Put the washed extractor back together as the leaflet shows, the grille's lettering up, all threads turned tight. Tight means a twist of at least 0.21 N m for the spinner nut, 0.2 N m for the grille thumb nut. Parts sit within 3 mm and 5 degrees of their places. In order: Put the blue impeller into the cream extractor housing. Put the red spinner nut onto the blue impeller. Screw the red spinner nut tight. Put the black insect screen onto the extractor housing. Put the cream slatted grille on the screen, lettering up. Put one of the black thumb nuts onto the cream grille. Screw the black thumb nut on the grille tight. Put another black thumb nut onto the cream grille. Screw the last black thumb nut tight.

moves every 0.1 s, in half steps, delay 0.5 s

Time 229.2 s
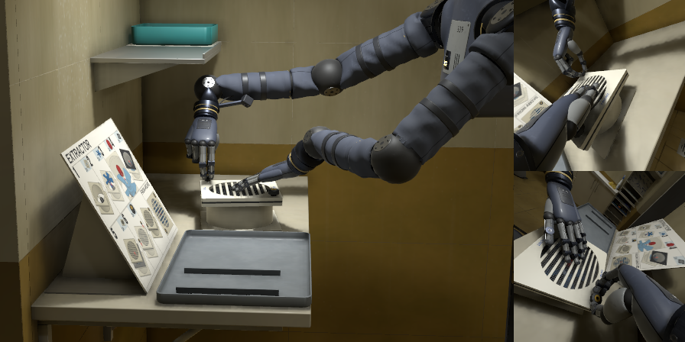C513 R471617765500600500491500400017t515530624i523562625m506564625r490543556l478542551e546561795 L512631737491598518582517446031t555396575i527356596m504345600r483353595l460378585e565583640

R498502500500544500500 Lm500505504r499503503
R498502500500568500500t501513497 L502514498m500504501r499505505
R500502500500584500500t501515496m500494498 Li500501501m500502500r499506507
R500502500500590500500t501513496e558532544 Lm500505504r499505506
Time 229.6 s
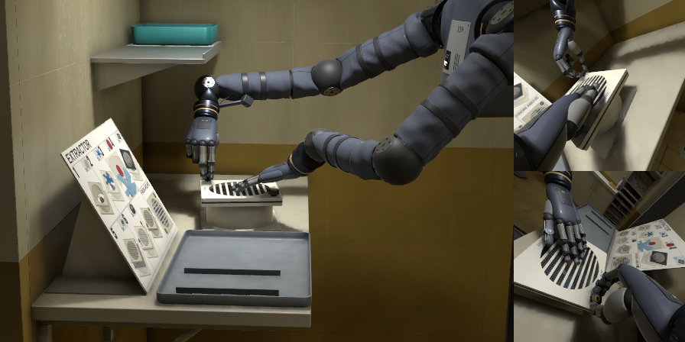C513 R471617764500600499491499400017t515530624i523562625m506563625r490543556l478542551e546561795 L511632737490598518582518446030t555396575i527356596m504345601r483353595l460378585e566583640

R498502500500592500500t502514496 Lm500502503
R496502497500592500500t503516495i499493498m500491497 Lm500503504r499506507
R496502497500590500500 Lm500503504r499507508
R496502497500590500500 Li501502502m500503505
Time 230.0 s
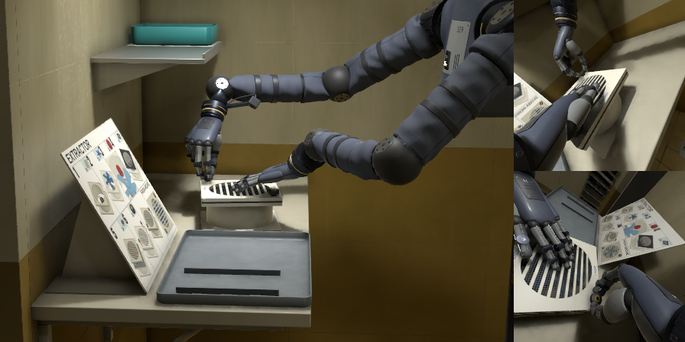C513 R471617764500600500449500414017t515530624i523561625m506564625r490543556l478542551e557567805 L511632737491598518582518446031t555396575i526356596m504345598r482352594l460378585e566583640

R496504497500596500500
R496504499500602500500 Lm500504505r499508509
R496502499500604498500 Li500501502m500504505r499508509
R496504499500604498500 Li500501502m501504506r499508509
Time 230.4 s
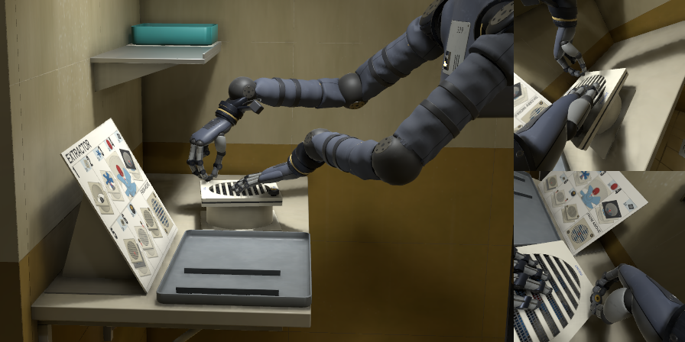C513 R471617764500600500407500464017t514531624i523561625m507564625r490543556l478542551e564573809 L512632737491598518582518446031t555396575i526356596m504345598r482352594l460378585e565583640

R496504499500606498500 Lm501504506r499509510
R496502499500606498500 Li500501500r500509510
R496502501501604496500t504517495 Lr500510510
R496502501501600496500 Lm501505505
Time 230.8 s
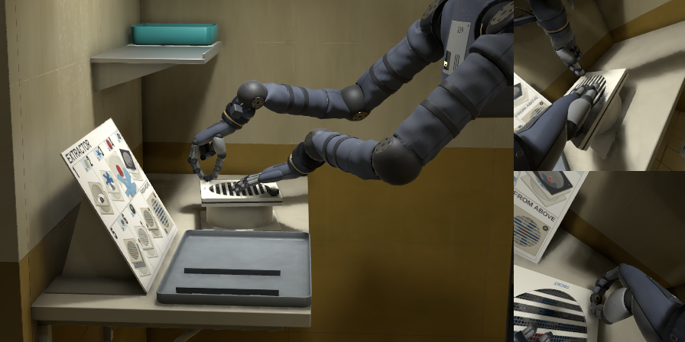C513 R470617764499600500406499535017t514531624i524561625m507564625r490543556l478542551e562580797 L511632737491598518582518446030t555396575i527357597m504345600r482353595l460378585e565583640

R498502500503574496500 Li500499500r500510510
R498502498502542498500 Lm501504504
R498502500500526498500 Lm501504505
R498502500498522498500 Li500500499r499510510
